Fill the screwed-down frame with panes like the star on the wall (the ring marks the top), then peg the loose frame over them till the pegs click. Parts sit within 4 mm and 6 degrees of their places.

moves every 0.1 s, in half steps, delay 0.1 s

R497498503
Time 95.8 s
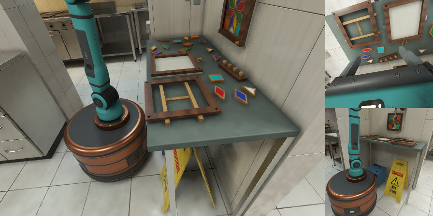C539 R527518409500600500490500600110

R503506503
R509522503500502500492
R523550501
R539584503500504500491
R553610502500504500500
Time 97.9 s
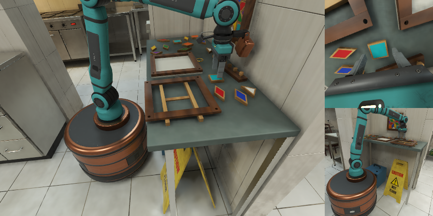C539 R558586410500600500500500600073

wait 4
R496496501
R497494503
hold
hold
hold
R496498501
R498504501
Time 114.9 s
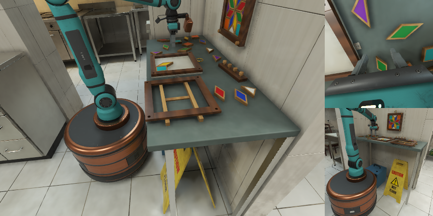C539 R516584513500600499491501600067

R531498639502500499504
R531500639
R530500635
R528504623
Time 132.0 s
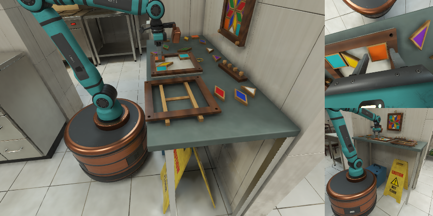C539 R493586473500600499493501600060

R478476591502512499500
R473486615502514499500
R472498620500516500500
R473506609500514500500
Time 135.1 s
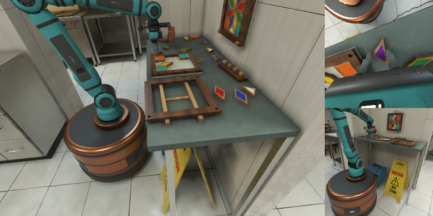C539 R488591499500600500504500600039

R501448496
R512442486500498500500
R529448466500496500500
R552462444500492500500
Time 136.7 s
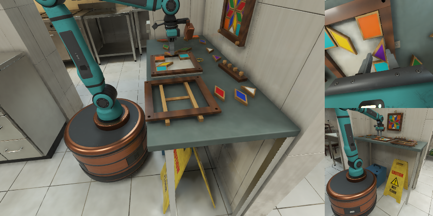C539 R511584474500600500493500600039

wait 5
R498498501
hold
hold
R499502503500498500500
R499506503
R499512503
R498514501
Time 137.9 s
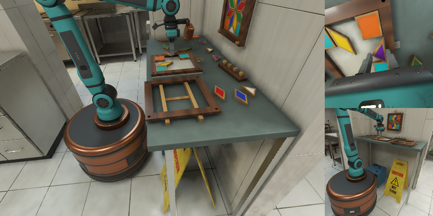C539 R511585475500600500492500600039

R497516503
R497514505
R497510505
R499506503500500500510
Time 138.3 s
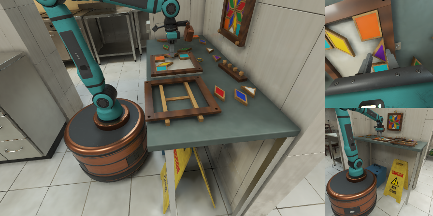C539 R511588475500600500492500600039

R498502501500500500505
R498498501
R498490501
R498480507
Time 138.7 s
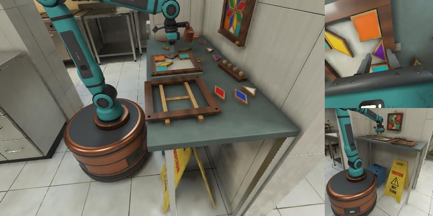C539 R511588475500600500492500600044

R494472527
R491468553
R487476586
R484486610500500500504
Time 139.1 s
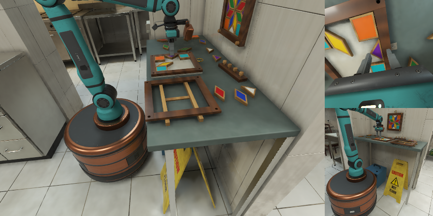C539 R511584480500600500492500600044

R481494627
R481496634
R480498636
R480498636502498499503
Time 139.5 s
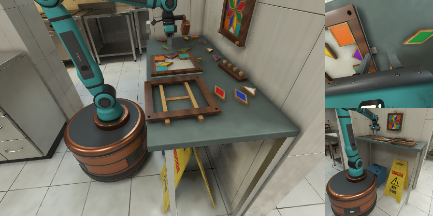C539 R508583500500600499492501600048

R480498638
R480498638
R480500638
R480500636503500501503
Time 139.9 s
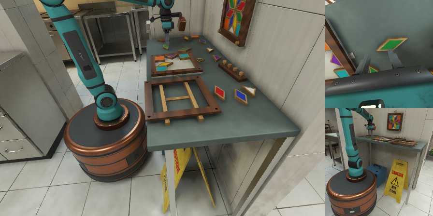C539 R505583522501600499491501600051

R480500636
R480500638
R480498638
R481500636
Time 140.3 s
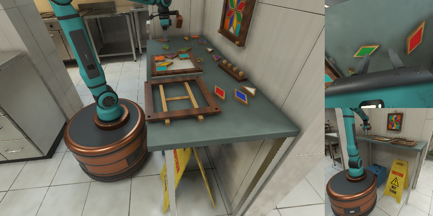C539 R502584543500600499491501600054

R482504623
R485508605502500499503
R489510573
R494510542
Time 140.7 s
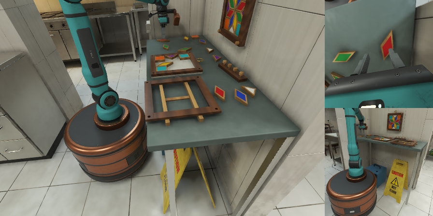C539 R500584561500600499491501600057

hold
R497504505
hold
hold
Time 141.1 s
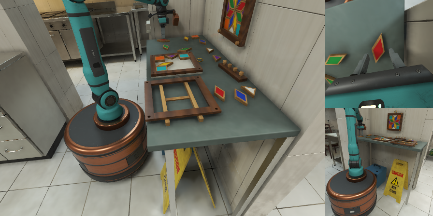C539 R500586566500600500491500600057

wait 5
R499496496
hold
hold
hold
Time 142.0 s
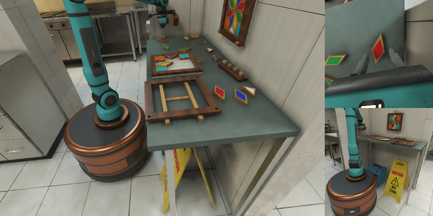C539 R500586566500600500491500600057

hold
R499504496
R499512496500502500500
R500520494
R500522494
R499522496500502500500
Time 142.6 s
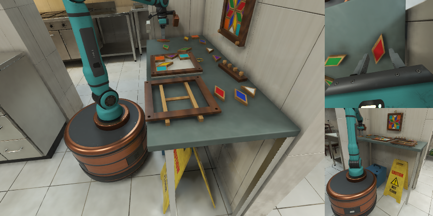C539 R500588566500600500492500600057

R499518496
R497512499
R499506498
hold
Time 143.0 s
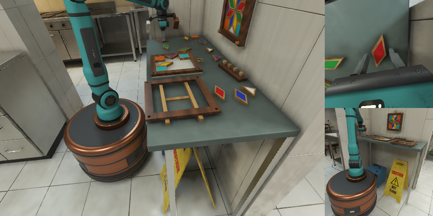C539 R500591566500600500492500600057

hold
R497498497500500500460
R497498497500500500460
R497498497500500500460
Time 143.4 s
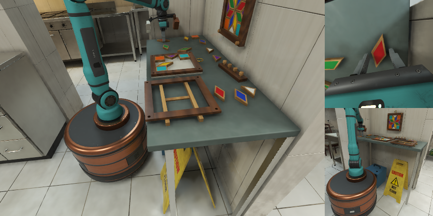C539 R500592565500600500492500600043

R497498499500500500490
R499492498500500500490
R499480498500500500490
R498464494
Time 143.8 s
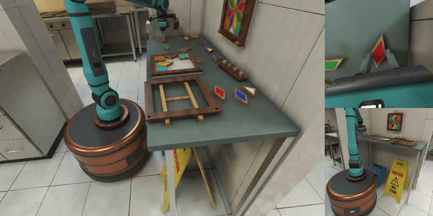C539 R500591565500600500492500600039

R499444490500502500500
R501440468500506500500
R504446438500514500500
R506464404500522500500
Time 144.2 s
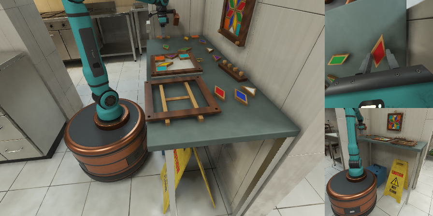C539 R500583562500600500495500600039

R508480376500528500500
R507490362500530500500
R509496355499532498500
R509498353499532498500
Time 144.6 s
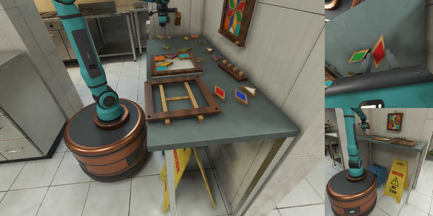C539 R501581542500600500511500599039

R509498353499532498500
R509498353498532501500
R510498350498532501500
R510498350497532499500
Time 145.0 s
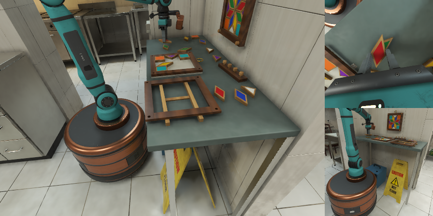C539 R503581518500600501529499596039

R510498350497532499500
R508498351497534499500
R511498352498534501500
R511498352498534501500
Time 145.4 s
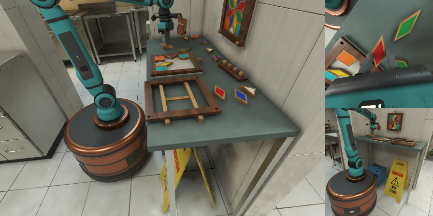C539 R505581495500600501546499589039

R509498353498532501500
R508502364497528499500
R506510385497524499500
R505516417497518499500
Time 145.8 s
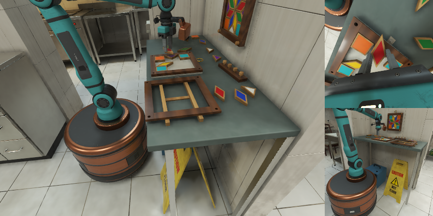C539 R506581473500600501560499580039

R501520449
R501516477
hold
R499502498
